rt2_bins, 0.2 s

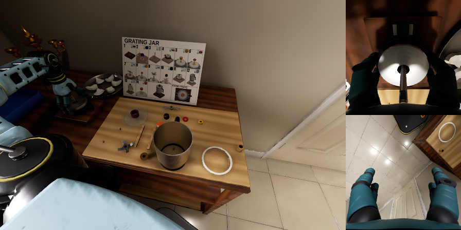R 365 -297 380, 0 0 -100, 48 88 0, 112, tips 19 -66 131, 19 66 131, -19 66 131, -19 -66 131. L 269 701 58, 1 -1 -100, 94 34 0, 99, tips 19 57 133, 19 -58 133, -19 -59 133, -19 59 133. Base. Head 33 49. Camera 118 44 527, 55 36 -75, 54 -84 0

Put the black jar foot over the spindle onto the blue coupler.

0 128 128 128 128 128 128 0 128 128 128 128 128 128 128 128 128 128 128 128 128 128 127 128 128 128 61 129 147 127 126 96 129 126 95 129 126 161 129 128 128 128 128 128
